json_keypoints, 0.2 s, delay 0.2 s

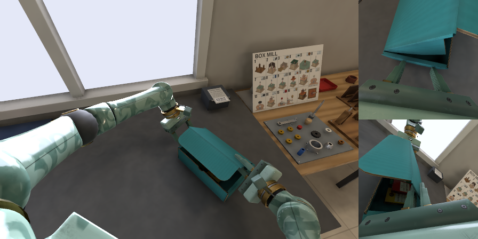R 476 -12 133, 64 72 -27, 63 -29 72, 10. L 541 189 67, -5 -51 -86, -91 37 -17, 64. Base. Head 25 46. Camera 128 34 630, 63 29 -72, 42 -91 0
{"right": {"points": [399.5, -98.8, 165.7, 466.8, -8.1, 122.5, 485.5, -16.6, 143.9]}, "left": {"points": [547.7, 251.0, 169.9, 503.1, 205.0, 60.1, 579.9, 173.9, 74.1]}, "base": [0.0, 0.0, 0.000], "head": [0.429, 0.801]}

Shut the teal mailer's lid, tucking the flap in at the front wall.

{"right": {"points": [399.8, -98.8, 165.4, 467.9, -8.3, 123.7, 484.8, -16.0, 143.0]}, "left": {"points": [548.7, 255.3, 176.6, 504.4, 208.9, 66.8, 581.3, 178.2, 80.8]}, "base": [0.1, 0.0, 0.000]}
